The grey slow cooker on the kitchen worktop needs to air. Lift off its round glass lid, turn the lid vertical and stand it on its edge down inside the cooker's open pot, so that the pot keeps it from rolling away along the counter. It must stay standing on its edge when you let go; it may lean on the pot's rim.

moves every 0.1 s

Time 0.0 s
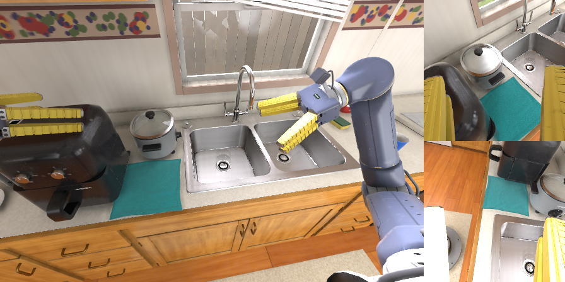C544 R537572339414549489483491598110e625614314 L417554331536544582591503459110e338582248

hold
R492503504500502500500
R479507511501506501500
R466511518501511502500
R457514523501514502500e468519511
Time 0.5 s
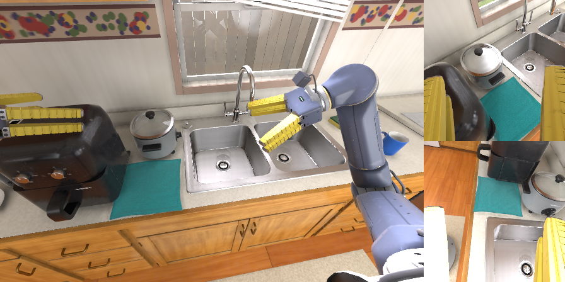C544 R528575344412548498493490599110e620617316 L417554331536544582591503459110e338582248

R452515526501516502500e462520513
R450515528501516502500e460519513
R450514529501516502500
R451514529501517502500
R451513530500517502500
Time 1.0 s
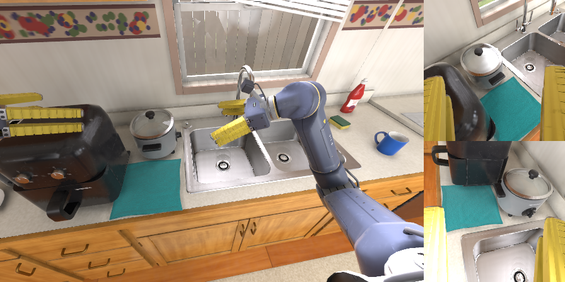C544 R502583359414546523520489597110e601625322 L417554331536544582591503459110e338582248

R452512531499517502500e454512511
R452512532499517502500e451510511
R452512532498517501500e459502513
R457510530498516500500e473490517
R463508527498514500500e486480521
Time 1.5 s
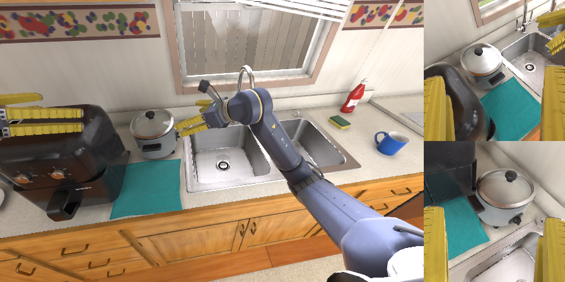C544 R479589374423546544546494589110e580627329 L417554331536544582591503459110e338582248

R467506524498512500500e505462528
R471506521498510500500e519444535
R477505519498509500500e521433536
R479504517498508500500e515428533
R480504516498507500500e507423531
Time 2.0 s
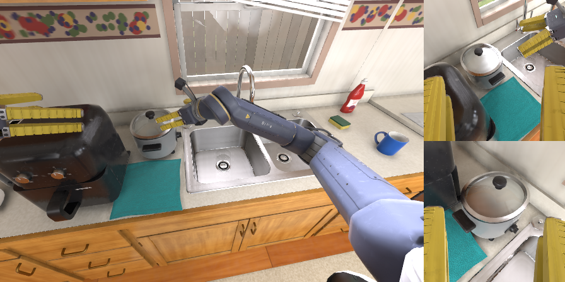C544 R464591384431548555560496580110e585599345 L417554331536544582591503459110e338582248

R480504518497507499500e498417528
R479505520496508499500e486419524
R477504523496509498500e474433518
R475504524496510498500e464456513
R470504528495512498500e453475509
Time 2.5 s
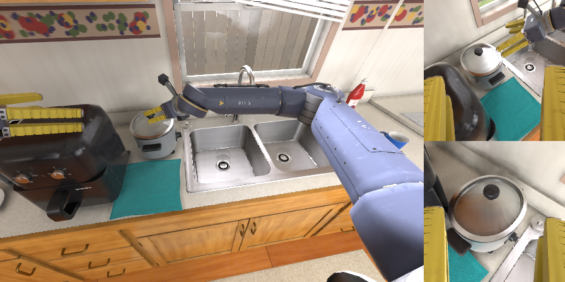C544 R452594395441553562572499569110e576566356 L417554331536544582591503459110e338582248

R465504531495513497500
R468503528495512497500e447485504
R476502521497509497500e460486501
R488501512498506498500
hold
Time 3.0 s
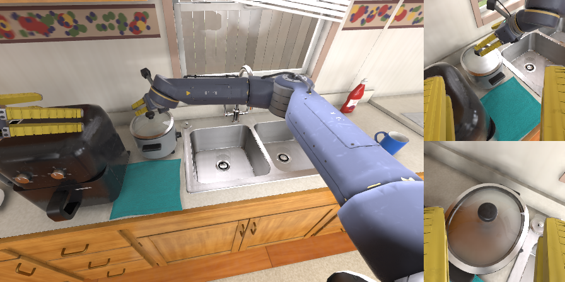C544 R440595406454559566582500557110e554559358 L417554331536544582591503459110e338582248

hold
hold
R494509505500500500460
R489518510
R485525513501499501500
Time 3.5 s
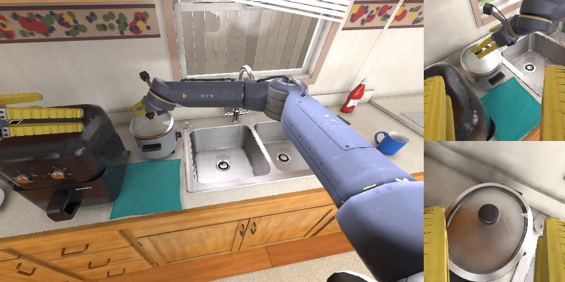C544 R437600408454559566582500557106e551561358 L417554331536544582591503459110e338582248

R486524513
R487522511
R489519510
R492515508
R495513508
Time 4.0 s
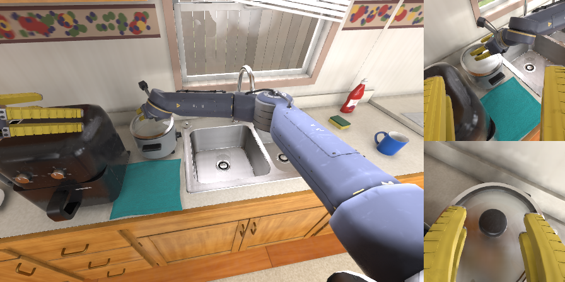C544 R432610414453558566582500558071e544570356 L417554331536544582591503459110e338582248

R495511507
R495510506
R497506504
hold
R500500500
R500500500500500500460
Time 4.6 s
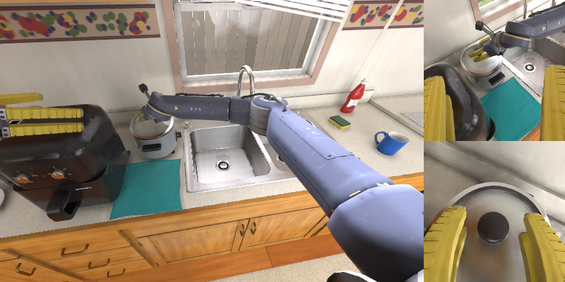C544 R430613416453558567582500558071e541573355 L417554331536544582591503459110e338582248

R500500500500500500460
R500500500500500500460
hold
R500500500500500500460
R500500500500500500460
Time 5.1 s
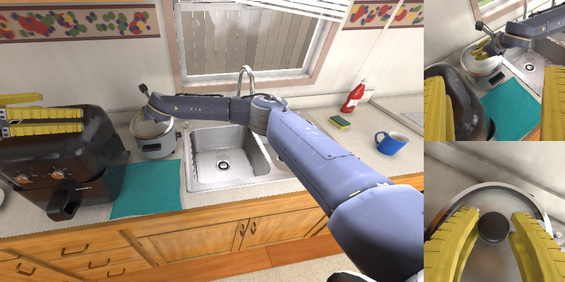C544 R430613416453558566582500558037e541573355 L417554331536544582591503459110e338582248

R500500500500500500460
hold
hold
hold
hold
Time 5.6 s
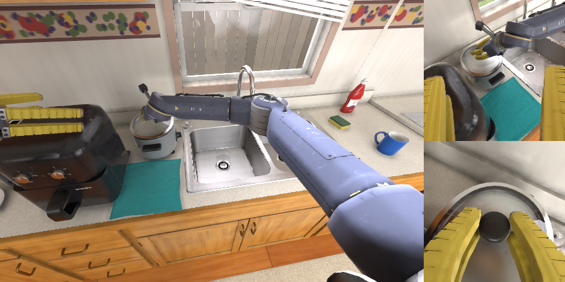C544 R430613416453558566581500558034e541573355 L417554331536544582591503459110e338582248

hold
R500489501499501500500
R500477501498502501500
R501472502494505504500
R502477502491508506500e497484502
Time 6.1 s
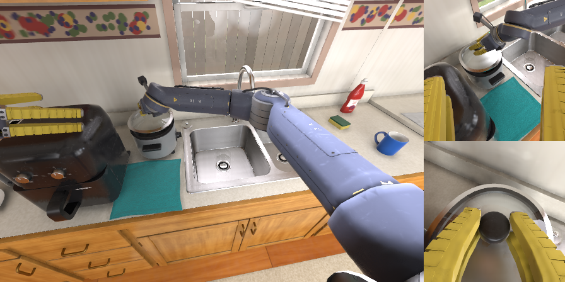C544 R430606416454560565584506554034e541569356 L417554331536544582591503459110e338582248

R503482504488511508500e497480502
R502483504488511509500e497481501
R503485503487512510500e497487501
R503486503487512510500
R503486503488511509500
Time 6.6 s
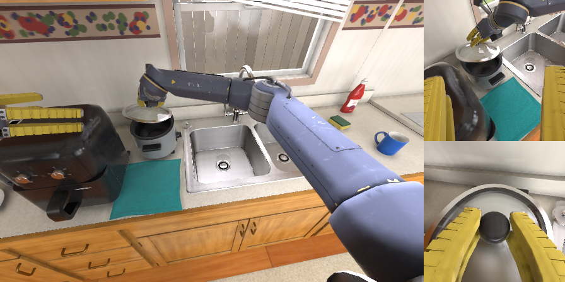C544 R432598418456567560590530531034e540562356 L417554331536544582591503459110e338582248

R503487503488511509500
R503488503487511510500
R503489502487512510500
R503489502487512509500
R503490501487511509500
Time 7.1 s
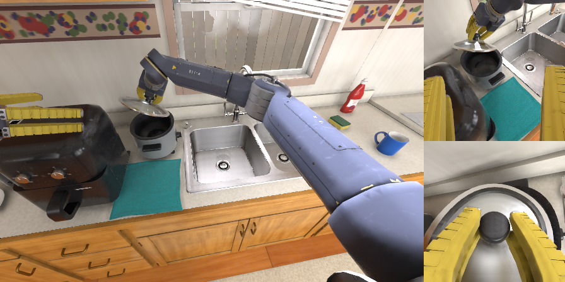C544 R433593420457573553587549503034e538561356 L417554331536544582591502459110e338582248

R503491501487511510500
R504493501488512510500
R503494501487512510500
R502494500487511509500
R503495500487511509500
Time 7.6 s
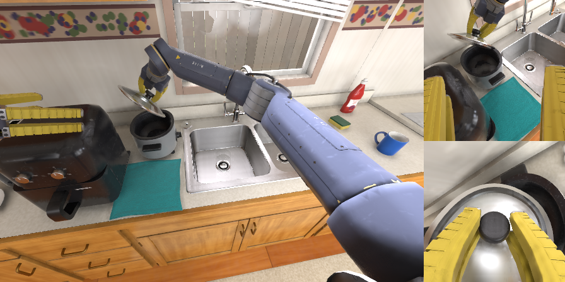C544 R435590420454577544576560474034e538562356 L417554331536544582591503459110e338582248

R502496499487511510500
R502497499487512510500
R502498498487512510500
R501499498487511510500
R502500498487511510500
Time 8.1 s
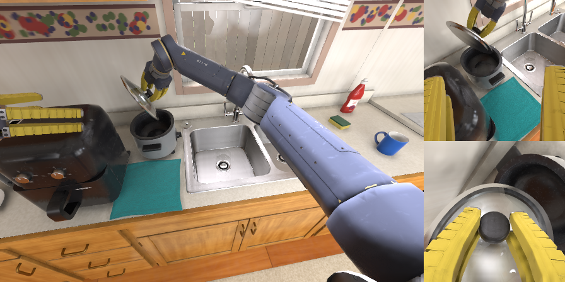C544 R435589419449578536557562446034e538565356 L417554331536544582591503459110e338582248

R502501498487511510500
R501502496487511510500
R500503496487511510500
R500503497487511510500
R500504497487511509500
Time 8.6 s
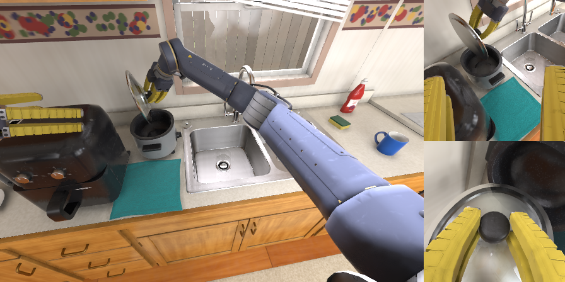C544 R436591418443577529533554423034e539570355 L417554331536544582591502459110e338582248

R500504497488511509500
R500503496491509507500
R500502497494506506500
hold
R500500499498501502500
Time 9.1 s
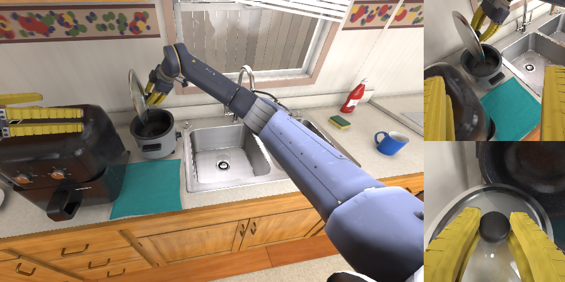C544 R436593417439574527519547414034e540575355 L417554331536544582591502459110e338582248

hold
hold
R500511500
R500524500500500500500
R501533500500501500500
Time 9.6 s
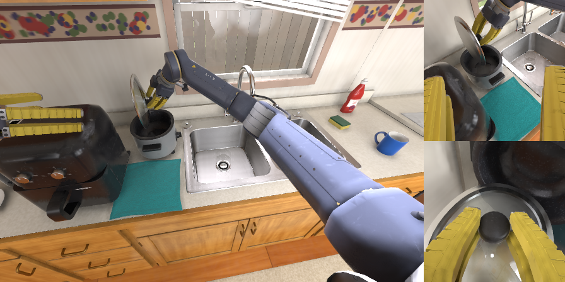C544 R435599417439575526519546413034e540578354 L417554331536544582591502459110e338582248

R501532499
R501529499500501500500
R500525500500501500500
R500518500
R500515499
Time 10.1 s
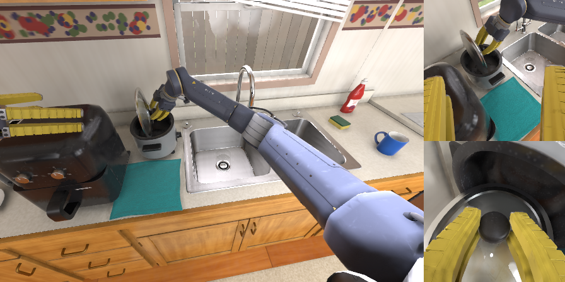C544 R436613416440575527518546413034e540587352 L417554331536544582591502459110e338582248

R501513500
R500512500
R500509500
R500505499500500500500
R497501499501500498500
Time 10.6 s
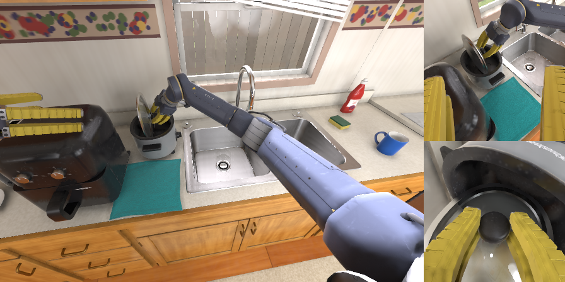C544 R436618416440575528518546413034e540590351 L417554331536544582591503459110e338582248

R494499499501500495500
R492498498501500493500
R492499498501500493500
R495499500501500496500
hold
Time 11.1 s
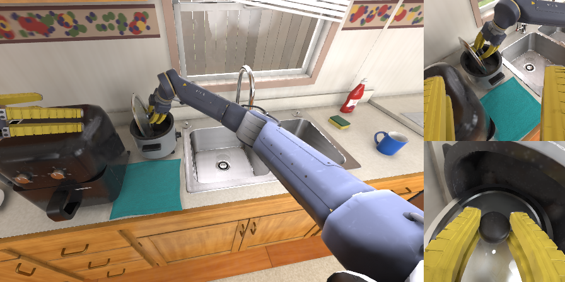C544 R433617416448580529523546414034e535584352 L417554331536544582591503459110e338582248

R497501500
hold
hold
R498501501
R499502501500500500529
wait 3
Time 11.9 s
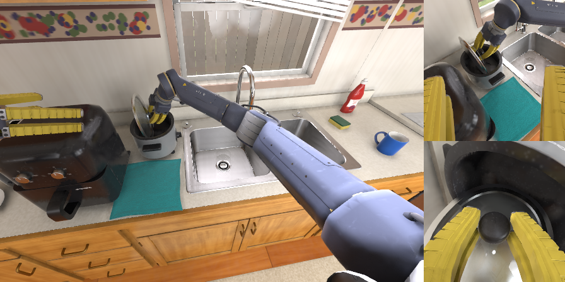C544 R433617416449581530523546414041e534584352 L417554331536544582591503459110e338582248

hold
hold
R501499500
R505491497
R510481495
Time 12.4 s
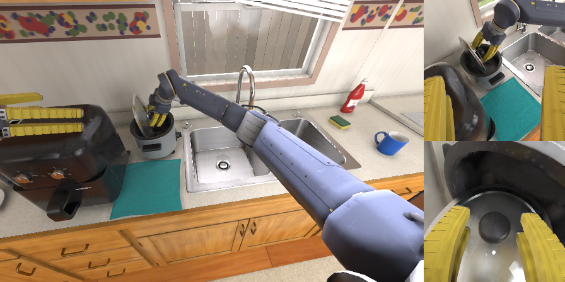C544 R434616416448580529523546414063e535584352 L417554331536544582591502459110e338582248

R513474493
R514472492
R516467490
R520461490
R521458489
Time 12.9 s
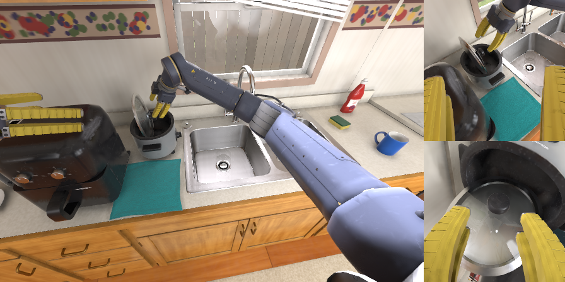C544 R442600411448580530522546414063e546577355 L417554331536544582591502459110e338582248

R520460488
R517466490
R513475493
R506487496
hold
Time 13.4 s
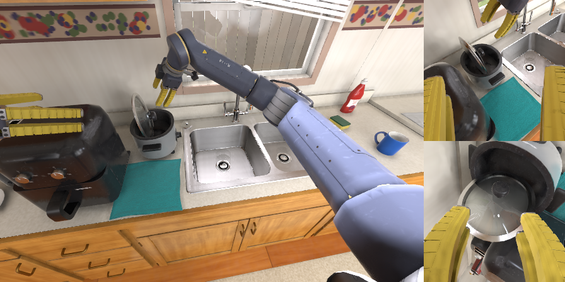C544 R449585407448580530522546414063e554568357 L417554331536544582591502459110e338582248

R500500500
hold
hold
hold
hold
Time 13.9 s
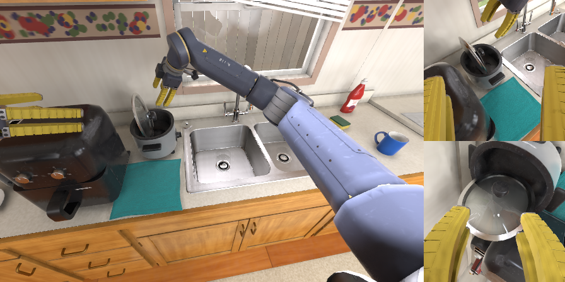C544 R449584407448580529523546414063e553568357 L417554331536544582591503459110e338582248

hold
hold
hold
hold
hold
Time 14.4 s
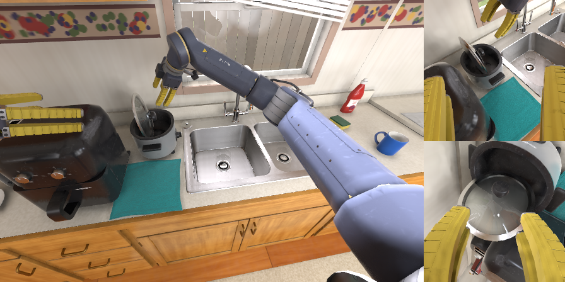C544 R449584407448580529523546414063e553568357 L417554331536544582591503459110e338582248

done
